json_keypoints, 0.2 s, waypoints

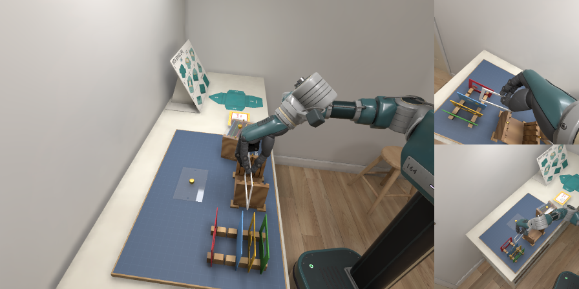R 606 -12 246, 9 22 -97, 97 -24 4, 0, tips 15 41 124, 24 52 125, 6 54 125, -10 41 57, -21 41 52. Base. Camera 772 401 642, -14 -78 -61, -99 13 6
{"arm": {"points": [595.0, -37.8, 362.9, 596.1, -9.5, 245.9, 615.5, -14.3, 246.6], "thumb": [15.1, 40.6, 124.1], "index": [24.2, 52.4, 125.3], "middle": [5.7, 53.8, 124.7], "ring": [-9.8, 41.4, 57.1], "little": [-21.5, 41.1, 52.1]}, "base": [0.0, 0.0, 0.000]}

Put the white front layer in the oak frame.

{"arm": {"points": [557.6, -82.8, 361.5, 558.2, -54.5, 244.4, 577.8, -59.3, 245.1], "thumb": [16.2, 53.1, 119.4], "index": [21.9, 46.5, 123.4], "middle": [5.4, 48.6, 122.0], "ring": [-9.8, 41.4, 56.8], "little": [-21.0, 41.0, 52.3]}, "base": [0.2, 0.0, 0.000]}
